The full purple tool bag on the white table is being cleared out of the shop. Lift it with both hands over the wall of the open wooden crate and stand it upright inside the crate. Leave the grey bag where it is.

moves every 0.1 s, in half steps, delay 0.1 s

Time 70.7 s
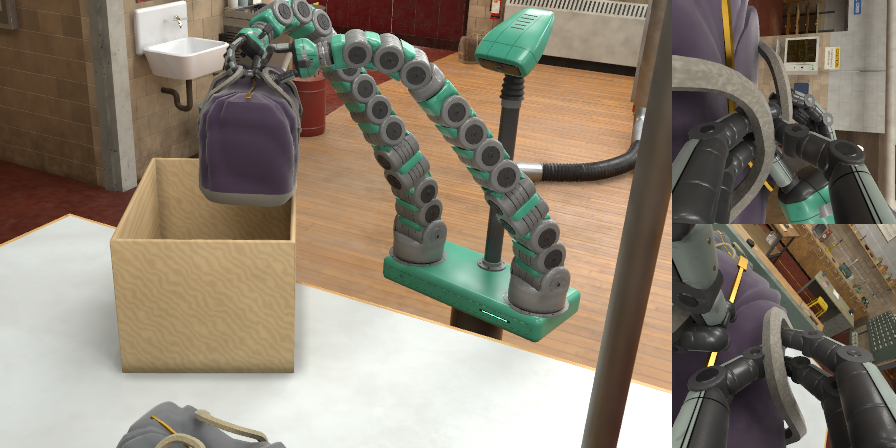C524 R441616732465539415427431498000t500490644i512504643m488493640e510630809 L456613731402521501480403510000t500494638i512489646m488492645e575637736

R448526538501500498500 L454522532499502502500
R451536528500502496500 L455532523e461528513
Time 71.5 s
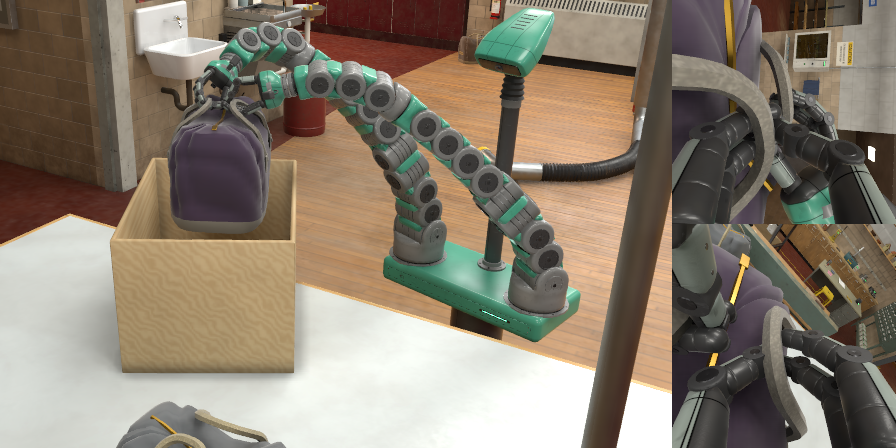C524 R420643740466542416424435498000t500490644i512503643m488493640e499639818 L435640739404527502474404511000t500494638i512490645m488493645e559650743

R465580506503500492500 L471576501497500489500
R467580503 L475578498497500489500
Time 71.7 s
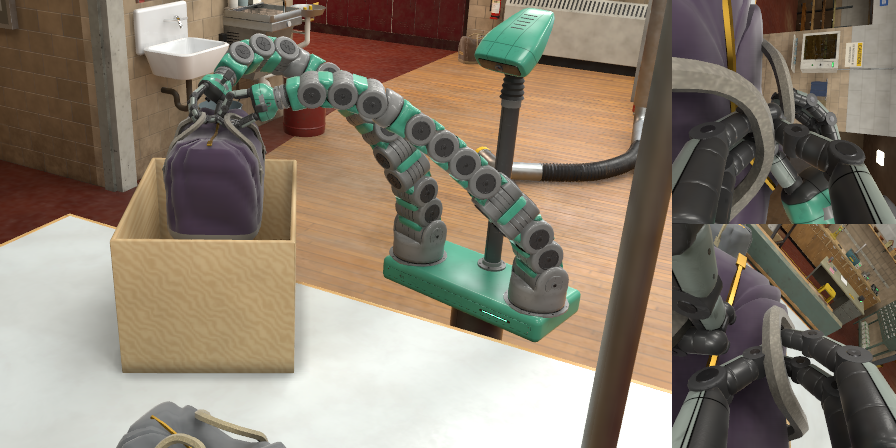C524 R416653740467543416423437498000t500490644i512503643m488493640e497642819 L431650740405530501470405511000t500494638i512489645m488493645e556653743

R472582499 L479578496499500487500
R475582498505498496500 L482580495497500489500
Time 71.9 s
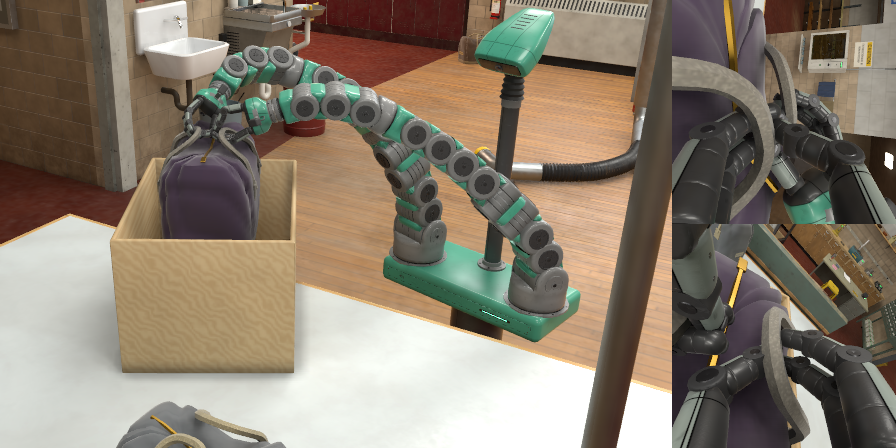C524 R414660740467543416422437498000t500490644i512503643m488493640e496644820 L429657740406533501468406511000t500494638i512489645m488493645e555655743

R478582498 L485580493497498489500
R481582497503500495500 L488580493497498489500
